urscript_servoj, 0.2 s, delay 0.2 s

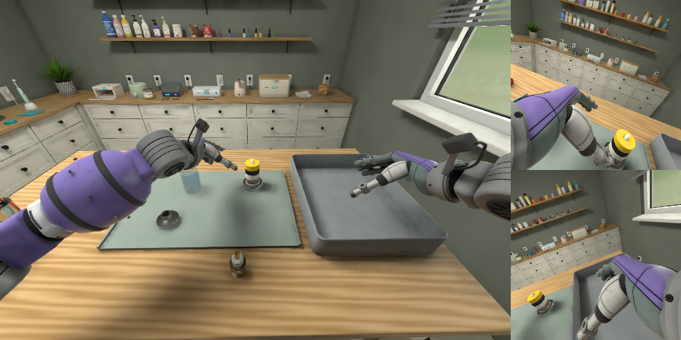R joints 63 80 -34 129 52 -45 103, 521 -228 174, 36 68 -64, 88 -47 0, 96, tips 15 -12 123, 21 106 124, 4 106 125, -12 107 122. L joints 85 41 -55 105 30 -62 108, 649 95 143, 41 -64 -65, -84 -54 0, 90, tips 15 5 124, 23 -98 127, 6 -101 125, -10 -40 66. Torso joints 418. Base. Head 1 35. Camera 179 1 435, 81 1 -58, 1 -100 0
servoj([1.0928, 1.4031, -0.5950, 2.2488, 0.9057, -0.7830, 1.7893]) # right
rq_move(0) # right
set_thumb([0.015, -0.012, 0.123]) # right
set_index([0.021, 0.106, 0.124]) # right
set_middle([0.004, 0.106, 0.125]) # right
set_ring([-0.012, 0.107, 0.122]) # right
servoj([1.4883, 0.7204, -0.9632, 1.8378, 0.5321, -1.0873, 1.8771]) # left
rq_move(16) # left
set_thumb([0.015, 0.005, 0.124]) # left
set_index([0.023, -0.098, 0.127]) # left
set_middle([0.006, -0.101, 0.125]) # left
set_ring([-0.010, -0.040, 0.066]) # left
set_torso([0.418])
set_base([0.000, 0.000, 0.0000])
set_head([0.0126, 0.6188])

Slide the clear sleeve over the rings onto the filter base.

servoj([1.0945, 1.4034, -0.5940, 2.2494, 0.9073, -0.7851, 1.7888]) # right
set_ring([-0.013, 0.107, 0.122]) # right
servoj([1.4058, 0.9399, -0.9092, 1.9470, 0.5032, -1.0801, 2.0104]) # left
rq_move(50) # left
set_thumb([0.015, -0.002, 0.125]) # left
set_index([0.023, -0.095, 0.126]) # left
set_middle([0.006, -0.092, 0.125]) # left
set_base([0.000, 0.000, -0.0001])
set_head([0.0116, 0.6173])
